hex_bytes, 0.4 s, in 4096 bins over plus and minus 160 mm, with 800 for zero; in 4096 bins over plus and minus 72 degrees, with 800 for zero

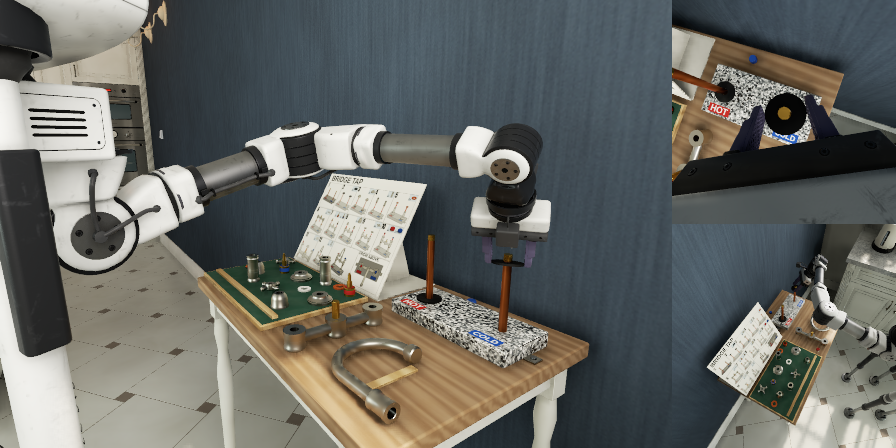R 298 203 677, 25 81 52, 90 0 -44, 53. Base. Camera 372, 0 20 98, 100 1 0

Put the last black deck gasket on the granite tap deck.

643801A6C800800800899800800800
